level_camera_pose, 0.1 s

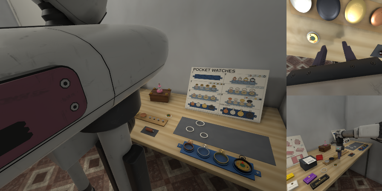R -199 486 735, 0 100 0, 99 0 -14, 45. Base. Camera 548, -5 45 89, 99 11 0
R450621434500600500599500486045 B500500500

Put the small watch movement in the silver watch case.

R438624440500600500599500486045
